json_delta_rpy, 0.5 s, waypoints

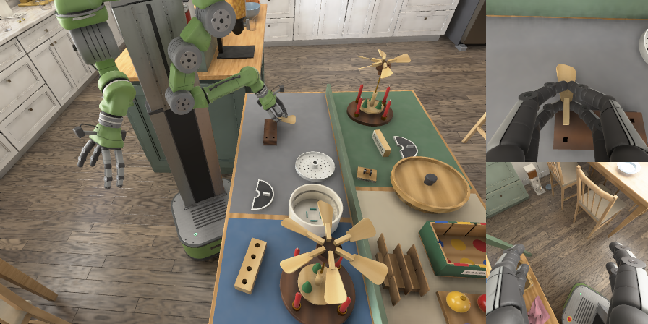R 390 -301 275, 31 -53 -79, -86 -50 0, 126, tips 18 -74 147, 18 74 147, -18 74 147, -18 -74 147. L 137 436 59, 26 50 -83, 89 -46 0, 0, tips 18 7 146, 18 -6 146, -18 -12 147, -18 11 147. Base. Camera 1062 -69 839, -67 21 -71, 37 93 -8

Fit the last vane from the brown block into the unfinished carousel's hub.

{"right": {"position": {"x": 0.0, "y": -0.4, "z": -0.1}, "middle": {"middle_x": 0.0, "middle_y": -0.1, "middle_z": 0.0}}, "left": {"position": {"x": 9.8, "y": 22.7, "z": 85.8}, "rotation": {"roll": -0.4, "pitch": 0.1, "yaw": -2.4}, "thumb": {"thumb_x": 0.0, "thumb_y": -1.8, "thumb_z": -0.8}, "index": {"index_x": 0.0, "index_y": 3.2, "index_z": -1.7}, "middle": {"middle_x": 0.0, "middle_y": 7.4, "middle_z": -2.4}, "ring": {"ring_x": 0.0, "ring_y": -7.9, "ring_z": -3.1}}, "base": {"forward": 0.0, "left": 0.2, "turn_left": 0.0}}
